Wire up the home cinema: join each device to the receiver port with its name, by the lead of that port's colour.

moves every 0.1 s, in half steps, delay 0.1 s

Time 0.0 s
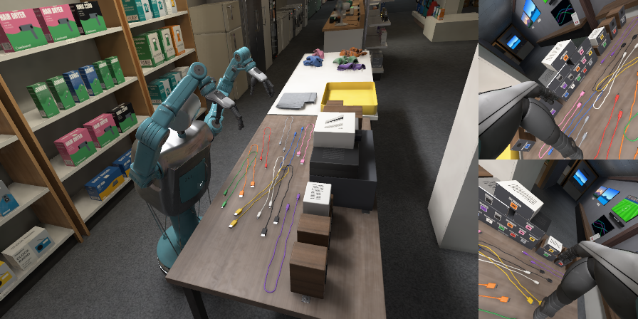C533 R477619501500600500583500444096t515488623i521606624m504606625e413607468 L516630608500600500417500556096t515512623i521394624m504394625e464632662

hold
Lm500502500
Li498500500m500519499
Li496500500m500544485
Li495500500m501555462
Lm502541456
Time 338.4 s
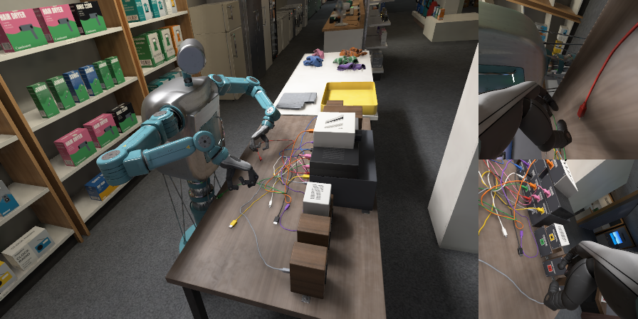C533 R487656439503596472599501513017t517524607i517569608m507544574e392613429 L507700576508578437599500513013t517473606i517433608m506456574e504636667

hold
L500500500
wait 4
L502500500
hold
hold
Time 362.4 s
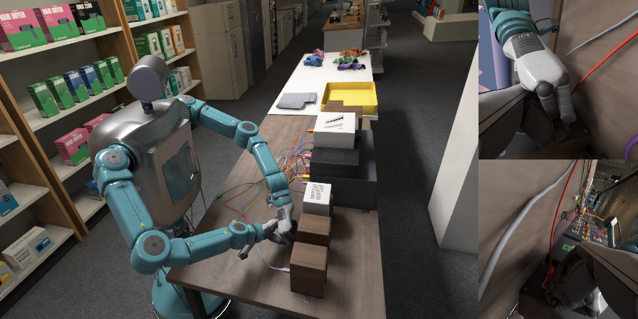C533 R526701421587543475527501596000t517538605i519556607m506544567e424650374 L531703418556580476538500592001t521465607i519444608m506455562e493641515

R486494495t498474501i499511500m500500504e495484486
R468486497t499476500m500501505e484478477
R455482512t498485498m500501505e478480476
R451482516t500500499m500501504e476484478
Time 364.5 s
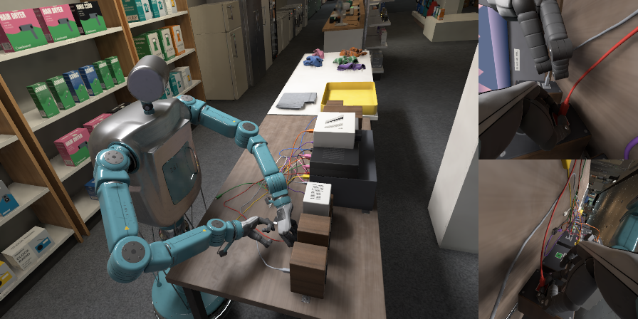C533 R510697422586544475528500596025t516519607i517574608m506544574e414646366 L531703418557579477538500593001t521465607i519444608m506455562e493641515

R538526495t501503500i501495500
R531524489i501495500 Lt502473479
R523518490t500501500i500495500
R515512493t500503500i500495500
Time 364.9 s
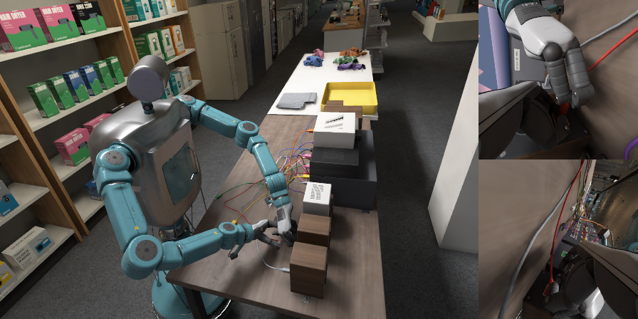C533 R519703422586544475528500596018t517523607i518568608m506544574e419651371 L531703418556579477538500593001t521465607i519444608m506455562e493641515

R508506495t500504500i500495500 L504498500
Rt501504500i501495500
Rt501504500i501495500
Rt501504500i501495500
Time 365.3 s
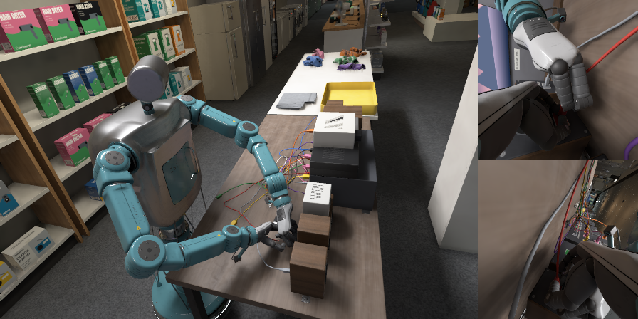C533 R521705421586544475528500596011t517526607i518562608m506544574e419652373 L531703418556579477538500593001t522465607i519444608m506455562e493641515

R504498500t500504500i500495500
R508498497t500504500i500495500
R510498497t500504500i500495500
R510498497t500504500i501495500
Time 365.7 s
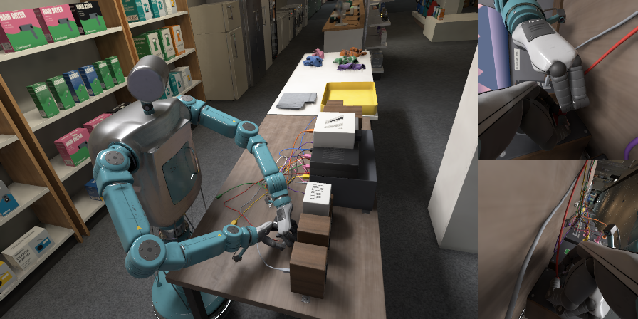C533 R521704421586544475528500596004t518531607i519556608m506544574e420652373 L531703418556579477538500593001t522465607i519444608m506455562e493641515

R510498497t500504500i500500499
R510500495t500504499i500501499
Rt501505497i501494497m500500499
Rt502515491i504483490m500500497
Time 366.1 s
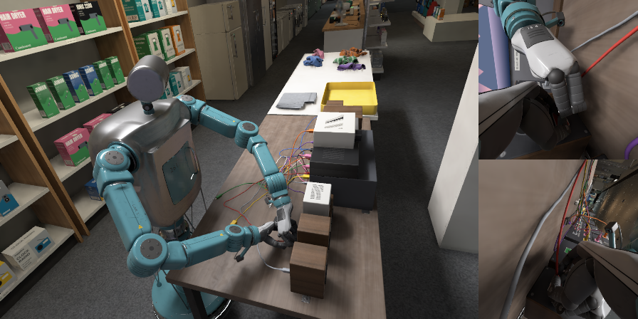C533 R523704421586544475528500596000t518535607i519555608m506544574e421652373 L531703418557579477538500593001t522465607i518444608m506455562e493641515

Rt503524483i506475481
Rt504527479i507474477m500500497
Rt504528479i507473477m500500497
Ri507473476m500500497
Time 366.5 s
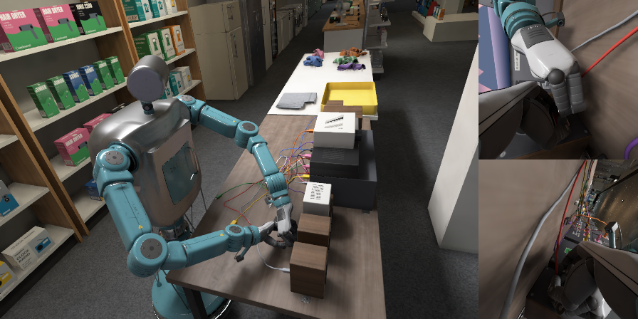C533 R523704421586544475528500596000t518535607i519554608m507544571e421652373 L531703418557579477538500593001t522465607i518444608m506455562e493641515

Rt504528478m500500497
Ri507472475m500500497
Lt501478485i505520485
Rm500500497 L502498500t500492496i501508496
Lt500501500i500499500
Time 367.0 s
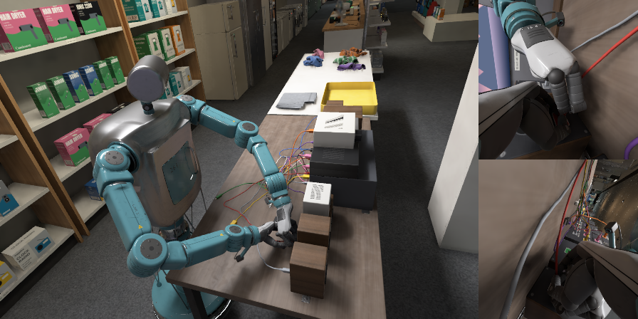C533 R523704421586544475528500596000t518536607i519554609m507544567e421652373 L531703418557579477538500593001t522465607i518444608m506455562e493641515

R506498498t504528477m500500497 Lt500502500
R506496498 Lt500502500i500498500
R508494497 L500500502t500502500i500498500
R508494497 L496502502t499505500i499493500m500500502
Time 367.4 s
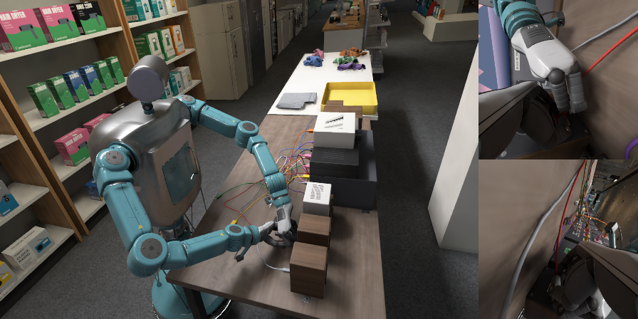C533 R523704421586544475528500596000t518536607i519554609m507544563e421651373 L531702418557579477538500593004t522467607i518442609m506455563e493641515

R508492499 L492502503t497506500i498490499m500500503
R508492499 L488504505t497504500i499493499m500502508
R510492497 L486504505t497501499i500498499m500502508
R510492497 L484502505m500501507
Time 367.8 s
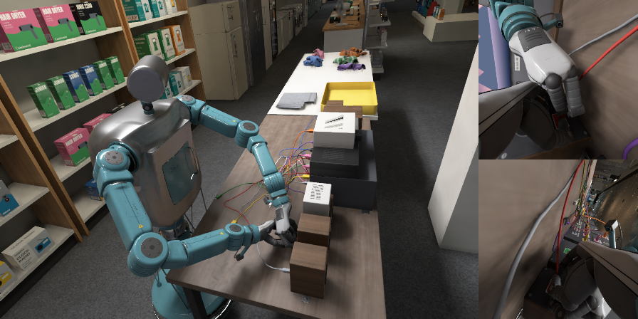C533 R523703421586544475528500596000t519536607i519554609m507544563e422650373 L529703419557579477537500593013t520473607i517433608m506456566e494641517

L488502503m500499504
R502500500t503526480i506476479m500501500 L494502502
L496502502
Rt503525482i505479482 Lm500500501
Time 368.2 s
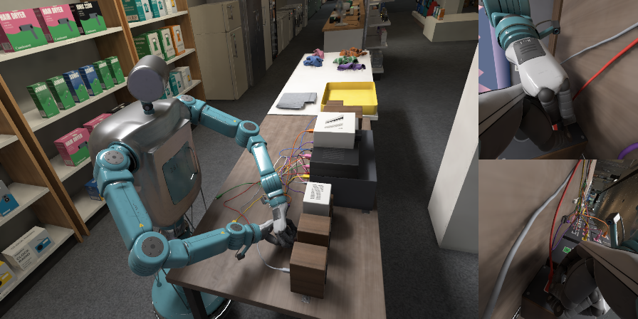C533 R524702421586544475528500596000t519540605i520549606m507544563e422650373 L527703420557579477537500593012t518473606i517434608m506456573e494642519

Rt501512494i502492494m500500501 Lt499499501
R500500500t500510495i501494495m500499503
Rt501512493i502492493m500499504
Rt502521484i504483485
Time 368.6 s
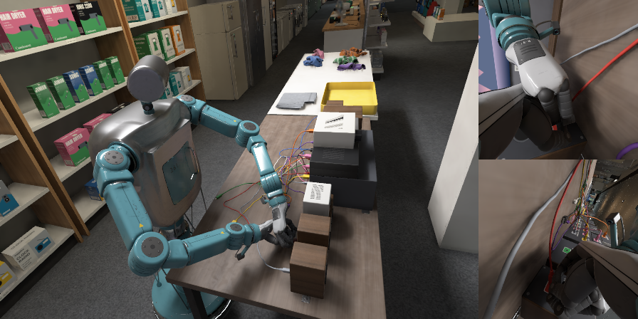C533 R524702421587543475528500596000t519540606i520549607m507544564e422650373 L527703420556579477538500593012t517472607i517434608m506457574e494642519

Rt504525478i505479479m500501500
Ri506479479m500501498 Lt501500500
Rt504524478i506480479m500500498
R490496505t503518485i505486486m500499500
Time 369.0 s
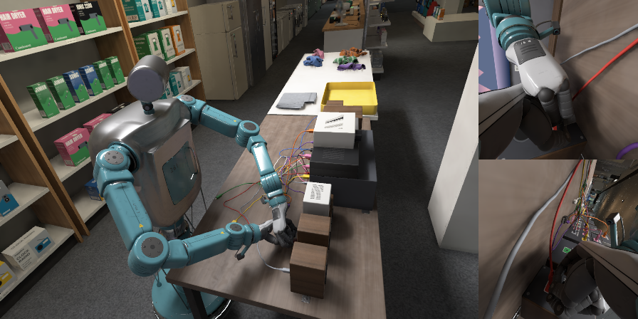C533 R524702421587543475528500596000t518541606i520550607m507544565e422650373 L527703420556579477538501593012t517472607i517434608m506457574e494642519

R475490510t499499497i500506498m500501503 Lt501500499
R463482513t497476503i497528503m500500505
R457476514t495469505i496533505
R457474510t498474504i497525504m500498506
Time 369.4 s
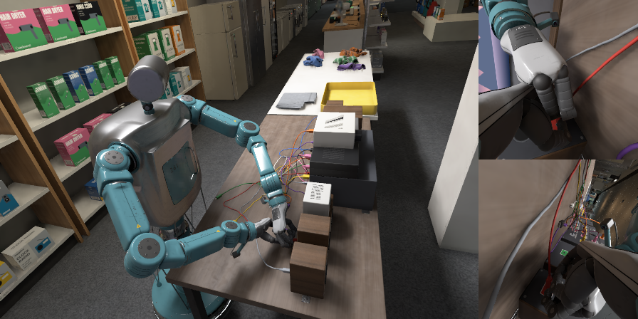C533 R519700423586544475528500596000t517537605i519558606m507544567e420649371 L527703420556579477538500593012t518472606i517434608m506457574e494642519

R456474500m500499506
R459478483t501497499i500501499m499500505
R464482471m500501502
R469488464t500501500i500499500m500501500
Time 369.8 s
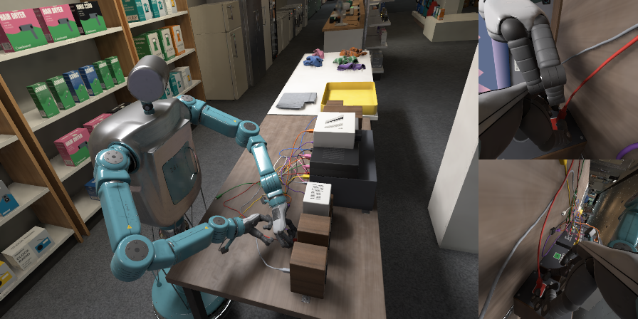C533 R510695423586544475528500596036t515511609i516583610m506543574e414644366 L527703420557579477538500593012t518472606i517434608m506457574e494642519

R473490464 Lt499500500
R482494475t500501500i500499500
Rt500501500
R498500498
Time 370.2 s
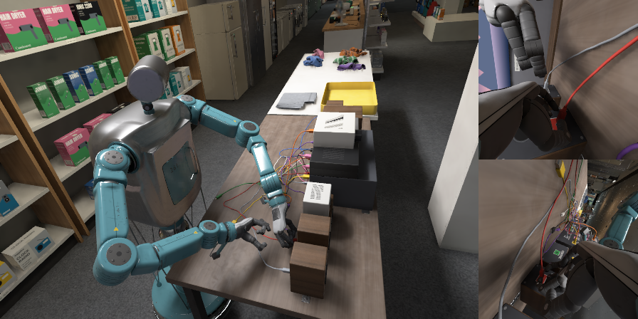C533 R504692416586544475528500596035t516512609i516581610m506544574e406641362 L527703420557579477537500593012t517472606i517434608m506457574e494642519

R500500500t500501500i500499500
hold
hold
L498502500497500490500
L496504500492500481500
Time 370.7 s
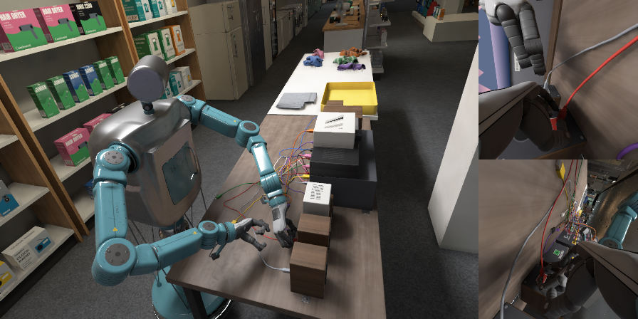C533 R504692416586544475528500596033t516514609i516580610m506544574e406641362 L527703420557579477537500593012t517472606i517434608m506457574e494642519

L494506500490500479500
L496506502492500481500
L498504502495500486500
L500500500
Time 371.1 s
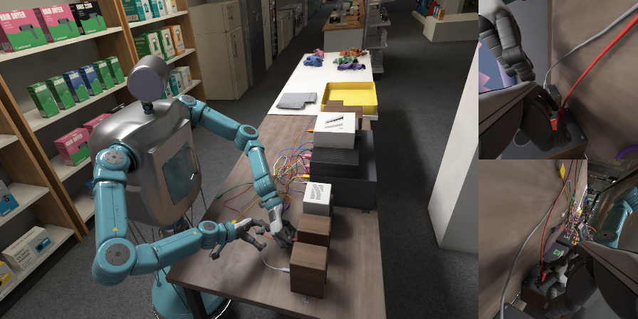C533 R504692416586544475528500596033t516514609i516580610m506544574e406641362 L526704420567569473538500593012t517472606i517434608m506457574e492650522

hold
Ri499500500
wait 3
L498500498
hold
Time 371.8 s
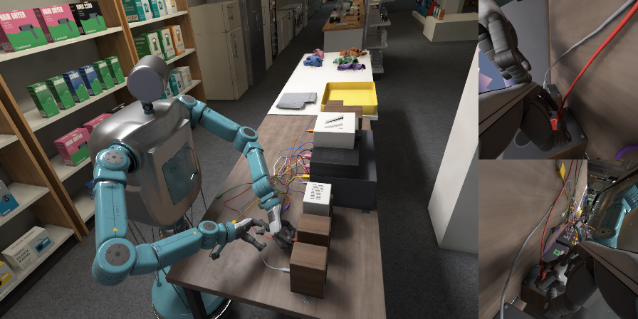C533 R504692416586544475528500596033t516514609i515580610m506544574e406641362 L526704420569567472538500593012t517472606i517434608m506457574e491651523

hold
hold
L502500500t500496500i500505500
hold
Li501505500
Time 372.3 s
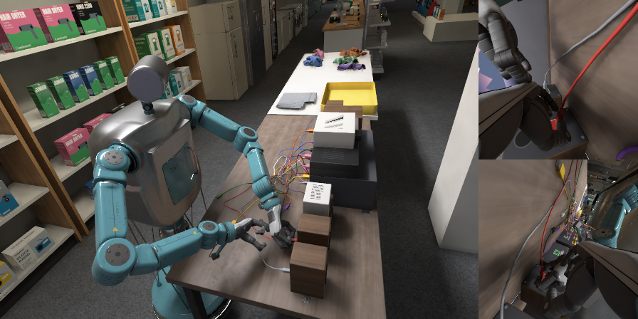C533 R504692416586544475528500596033t516514609i515580610m506544574e406641362 L526704420569567472538500593009t517470606i518436608m506457574e491651523

Lt501498500i501505500
Li501505500
Lt500503500i500505500
Li500505500
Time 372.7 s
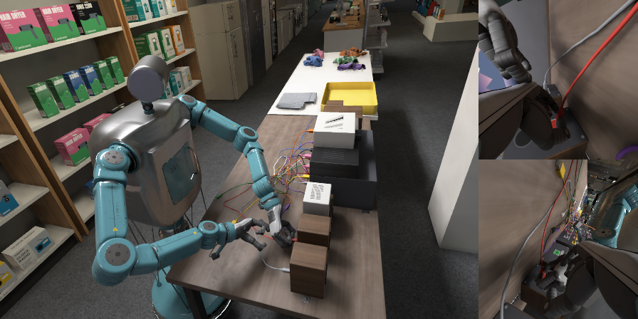C533 R504692416586544475528500596033t516514609i515580610m506544574e406641362 L526704420569567472538500593003t518468606i519442608m506457574e491651523

Lt500496498i500504497
L502500500502500506500t502483493i503513491m500500497
L502498500505500512500t503474485i505520483
L502496498505500514500t504473482i506523480m500500497
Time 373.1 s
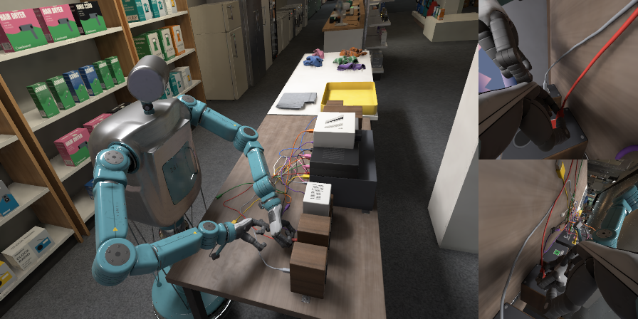C533 R504692416586544475528500596033t516514609i515580610m506544574e406641362 L526704420567569473538500593002t518467606i519444607m506456573e491650522

L504496498505500514500t503472481i506525479m500500497
L504496498505500514500t503472480m500500497
L506496498505500512500m500500497
Li506526478m500500497
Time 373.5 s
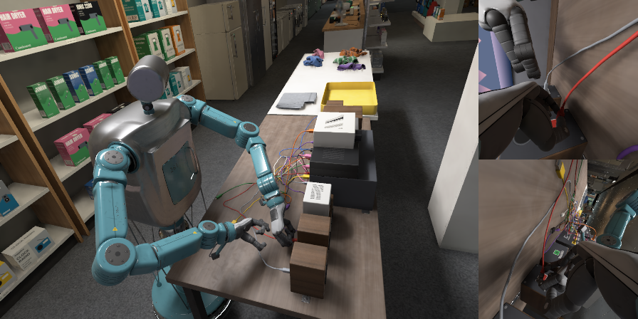C533 R504692416586544475528500596033t516514609i515580610m506544574e406641362 L526703420560576475538500593001t519466607i519444608m506456569e493644520

L504500498502500502500
Lm500500497
hold
Lm500500497
hold
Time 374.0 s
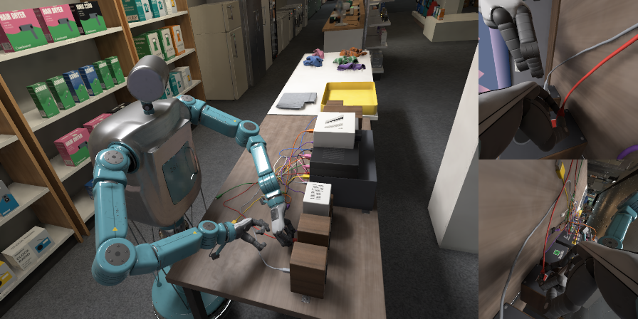C533 R504692416586544475528500596033t516514609i515580610m506544574e406641362 L526703420558578476538500593001t519466607i519443609m506456565e494642519

hold
R511506515t501505498i501495498 L506500500m500499499
R523512530 L506498500
R533518537t501505498
R541522533t500503499i500496499
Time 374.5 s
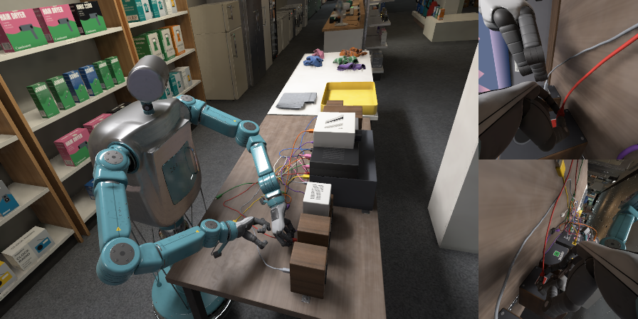C533 R506694419586544475528500596028t516517607i516576608m506544574e409643363 L526703420558578476538500593001t519466607i519443609m506456563e494642519

R544526520t501504500i501495500
R543528509i500495500e538512523
R538526497t500503500i500495500e528510520
R533520491i501495500e517512517
